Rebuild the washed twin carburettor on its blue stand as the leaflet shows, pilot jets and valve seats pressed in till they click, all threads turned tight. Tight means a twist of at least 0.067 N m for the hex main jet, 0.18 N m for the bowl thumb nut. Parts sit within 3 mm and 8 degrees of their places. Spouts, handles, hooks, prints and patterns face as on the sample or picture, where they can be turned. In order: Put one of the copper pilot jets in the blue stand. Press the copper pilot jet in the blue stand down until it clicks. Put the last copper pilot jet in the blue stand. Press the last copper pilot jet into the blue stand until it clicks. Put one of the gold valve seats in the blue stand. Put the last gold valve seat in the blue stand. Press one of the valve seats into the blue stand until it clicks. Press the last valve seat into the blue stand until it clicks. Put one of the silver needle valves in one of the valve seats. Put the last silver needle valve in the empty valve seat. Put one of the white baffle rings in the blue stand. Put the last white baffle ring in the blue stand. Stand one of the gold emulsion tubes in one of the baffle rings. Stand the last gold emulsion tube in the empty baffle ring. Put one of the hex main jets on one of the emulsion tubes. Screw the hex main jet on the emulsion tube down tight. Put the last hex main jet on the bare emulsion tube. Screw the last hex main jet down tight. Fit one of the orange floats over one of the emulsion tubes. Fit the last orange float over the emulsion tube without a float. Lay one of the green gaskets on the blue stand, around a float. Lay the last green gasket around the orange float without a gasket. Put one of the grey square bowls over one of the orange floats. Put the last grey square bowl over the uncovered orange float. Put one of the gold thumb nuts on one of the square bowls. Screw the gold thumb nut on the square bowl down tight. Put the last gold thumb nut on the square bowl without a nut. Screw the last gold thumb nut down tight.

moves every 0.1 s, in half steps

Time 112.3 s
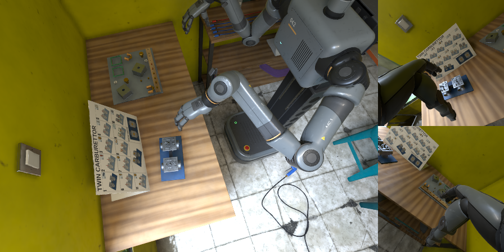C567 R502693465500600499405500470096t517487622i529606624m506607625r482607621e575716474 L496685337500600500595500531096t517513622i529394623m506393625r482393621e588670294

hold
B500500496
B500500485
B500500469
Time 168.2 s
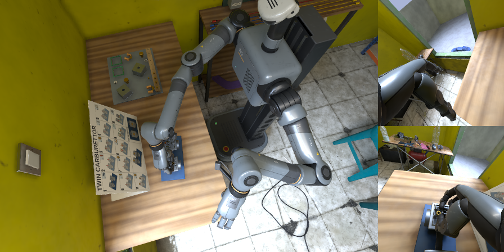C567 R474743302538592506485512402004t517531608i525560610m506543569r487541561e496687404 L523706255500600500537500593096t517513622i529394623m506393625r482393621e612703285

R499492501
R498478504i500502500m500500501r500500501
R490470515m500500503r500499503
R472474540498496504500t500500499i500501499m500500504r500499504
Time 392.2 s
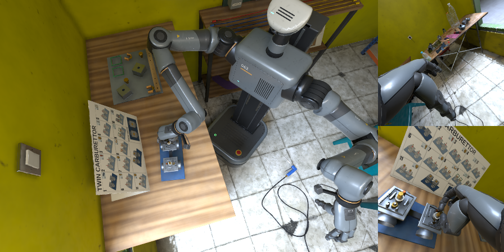C567 R467736329499600501400499503000t511537608i525554610m506545564r486542557e462660410 L614707245500600500483500598096t517513622i529394623m506393625r482393621e674703318

R500502506500510500500
R500502506500518500500
R500502506501522499500e506498480
R500502506501522499500
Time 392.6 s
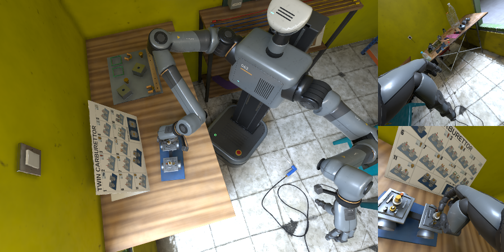C567 R467736329500600501401499514000t511537608i525554610m506545564r486542557e463660408 L614707245500600500483500598096t517513622i529394623m506393625r482393621e674703318

R501502504500514500500t516521486
R500502506500506500500
hold
hold
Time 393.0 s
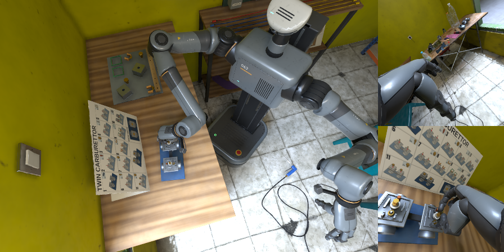C567 R467736329500600501402499520000t510537608i525554610m506545564r486542557e463660406 L614707245500600500483500598096t517513622i529394623m506393625r482393621e674703318

R500500503500500500500
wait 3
R500500500
hold
hold
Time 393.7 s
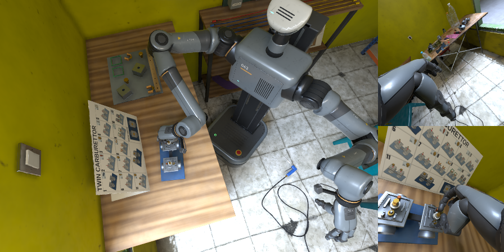C567 R467736329500600501402500520000t510537608i525554610m506545564r486542557e463660406 L614706245500600500483500598096t517513622i529394623m506393625r482393621e673703318

hold
Rt515521486i499480484
R500500503t508510495i499489492
R501502504t500499500i500500499
R500502506i500501500
Rt500498500i500502500
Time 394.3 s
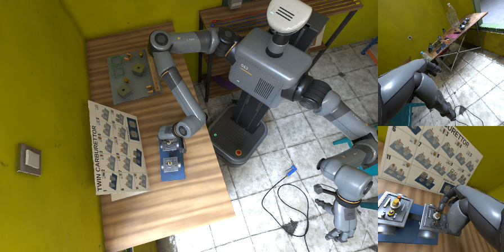C567 R467736329500600501402500520000t510537608i525554610m506545564r486542557e463660406 L614706245500600500483500598096t517513622i529394623m506393625r482393621e674703318

Rt500497500i500503500
R501500501t500496500i500504500
Rt503494500i501508500m500499504r500499504
Rt505496500i501506499m500499507r500498506
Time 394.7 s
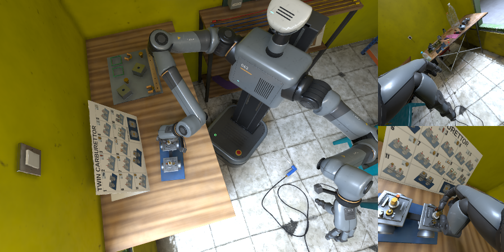C567 R467736329500600501402499520003t511532608i525559610m506544565r487542558e463660407 L614706245500600500483500598096t517513622i529394623m506393625r482393621e673703318

Rt505498500m500499507r500498507
Rt504500500m500500506r500499505
Rm500501504r500500503
Ri500499500r500500502
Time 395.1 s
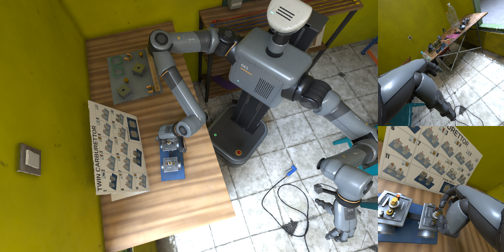C567 R468736329500600501402499520006t517530608i525563609m506543573r487540565e463660407 L614706245500600500483500598096t517513622i529394623m506393625r482393621e673703318

Rm500500502
hold
R500494500
R499484499
R500470497
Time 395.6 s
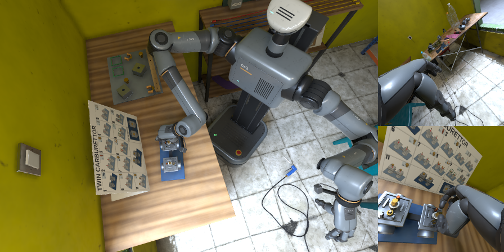C567 R467735329500600501402499520005t517531608i525562609m506543575r487540566e463659407 L614706245500600500483500598096t517513622i529394623m506393625r482393621e674703318

R500454497
R499454499
R500464500
R500478500
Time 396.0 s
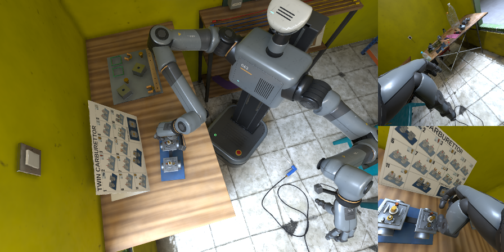C567 R467726329500600501402499520005t517531608i525562609m506543575r487540566e464656408 L614706245499600500483500598096t517513622i529394623m506393625r482393621e674703318

R500490500
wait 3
Ri500501501
Rt500496505i500506507m500500505
Rt499484513i501520515m500507524
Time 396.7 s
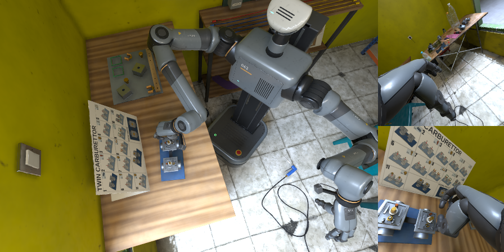C567 R467725329499600501402499520007t517530609i525564611m506543576r487540566e464656408 L614706245500600500483500598096t517513622i529394623m506393625r482393621e674703318

Rt500471515i503535514m500532544
Rt501467510i503535506m500557541
Rt501472502i502520500m500555523
Ri501509498m500531504
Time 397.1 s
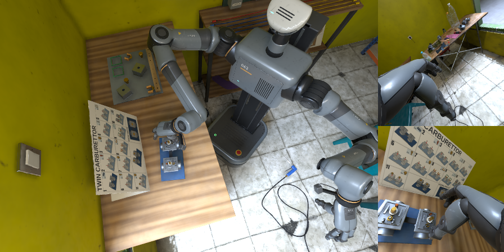C567 R467725329499600501402499520088t517494624i529603624m506594625r487540566e464656408 L614706245500600500483500598096t517513622i529394623m506393625r482393621e674703318

Rm500513499
hold
hold
hold
hold
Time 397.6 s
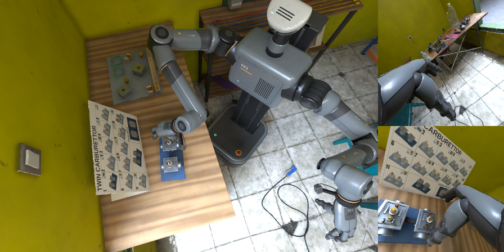C567 R467725329499600501402499520096t517488622i529606624m506607624r487540566e464656408 L614706245500600500483500598096t517513622i529394623m506393625r482393621e674703318

R491502508500490500500t500510502i500497501m500496500
R481506518500478500500t500516502i499491501m500491500
R471510530500464500500t500517501i499488501m500488500e488500563
R462512541500454500500t500512500i499489500m500488500e489498587
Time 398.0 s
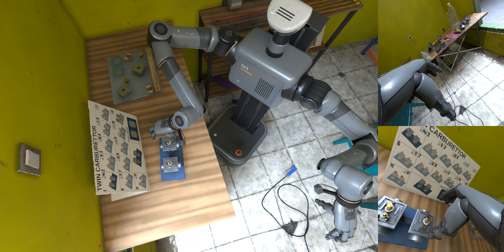C567 R464726332499600501400499504079t517502624i528596625m506598624r487540566e462656416 L614706245499600500483500598096t517513622i529394623m506393625r482393621e674703318

R458512545500448500500t500505500i499490500m500488500
R458512545500446500500t500506500i500500499m500499500
R459512544499448501500t500512500i500497500m500497500r500500499
R458514545500448500500t500502500i500499500m500497500r500500501
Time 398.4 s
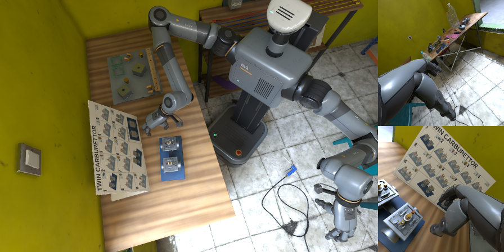C567 R454729342499600501406499465062t517512624i528590625m506591624r487540566e462658439 L614706245499600500483500598096t517513622i529394623m506393625r482393621e674703318

R456514544499446499500i499494500m500495500
R456514544499446499500m500495500r500500501
R456514547500448500500t500501500i500499500m500499500
R456514547500448500500t500511499i500497500m500495499r500500498
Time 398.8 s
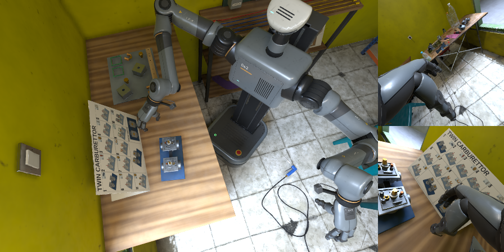C567 R445732351500600501428500431058t517511624i527585625m506585624r487540567e467659457 L614706245499600500483500598096t517513622i529394623m506393625r482393621e674703318

R458512545500446500500t500499500i500498500m500499500r500500499
R459512547500446500500
R460514548500450500500r500500501
R462514553500450500500
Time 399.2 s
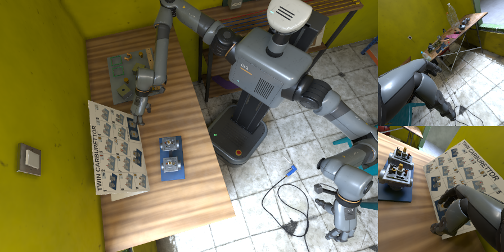C567 R436735361501600501460501408056t517511624i527583625m506584624r487540566e472659466 L614706245499600500483500598096t517513622i529394623m506393625r482393621e674703318

R464514558501450501500
R467516564501450501500
R474520577503448500500
R479522591501448499500
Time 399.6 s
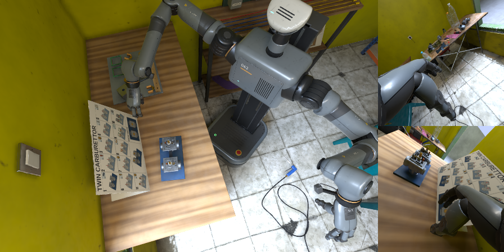C567 R429739376500600501497501400057t517510624i527583625m506584624r487540567e474659469 L614706245499600500483500598096t517513622i529394623m506393625r482393621e674703318

R491524604500454500500
R508524613500462500500
R518526615501472499500
R522526608501480499500e538506541
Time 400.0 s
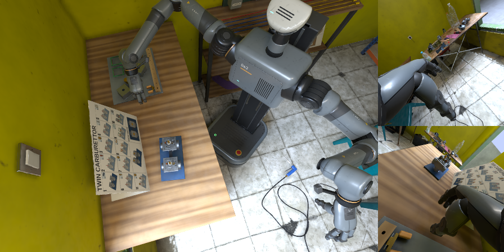C567 R429744399500600500525500403057t517510624i527583625m506584624r487540567e480659475 L614706245499600500483500598096t517513622i529394623m506393625r482393621e674703318

R521530595503484500500e533510535
R517532580501486499500
R511536553501492499500
R504534524
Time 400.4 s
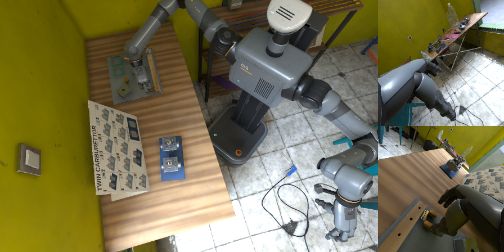C567 R432751417500600500534500406057t517510624i527583625m506584624r487540567e485660481 L614706245499600500483500598096t517513622i529394623m506393625r482393621e673703318

R501522507503498500500
R501508501
hold
hold
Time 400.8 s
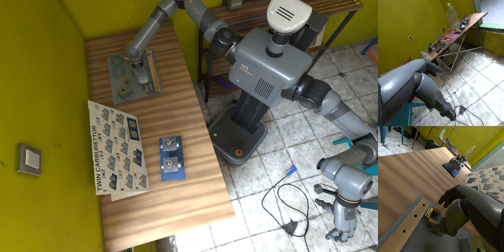C567 R432753417500600501535501406057t517510624i527583625m506584624r487540567e484660480 L614706245500600500483500598096t517513622i529394623m506393625r482393621e674703318

hold
hold
hold
Re501510504
R501502499e505516509
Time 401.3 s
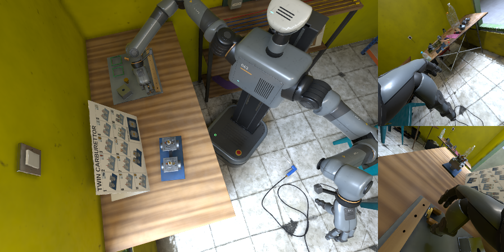C567 R432753417500600501535501406057t517510624i527583625m506584624r487540567e485661480 L614706245500600500483500598096t517513622i529394623m506393625r482393621e674703318

R501502499499500499500e507520510
Re508522512
R501500499e508522512
R501502499e508528512
